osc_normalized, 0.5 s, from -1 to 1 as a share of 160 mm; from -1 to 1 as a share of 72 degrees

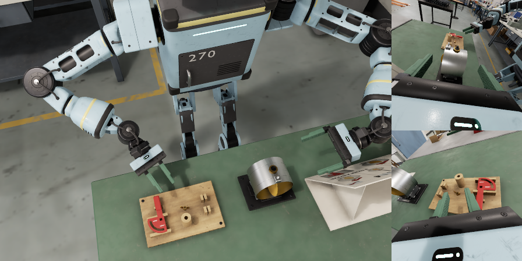R 436 -270 103, 83 38 -40, 37 -92 -11, 37. L 500 191 190, -1 -96 -29, -100 1 1, 109. Base. Camera 882 -265 1097, -53 12 -84, 26 97 -2

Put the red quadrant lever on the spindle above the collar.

[0.055, -0.206, -0.097, -0.097, 0.112, -0.227, 0.27, 0.000, 0.000, 0.000, 0.000, 0.000, 0.000, -0.98, 0.000, 0.000, 0.000]
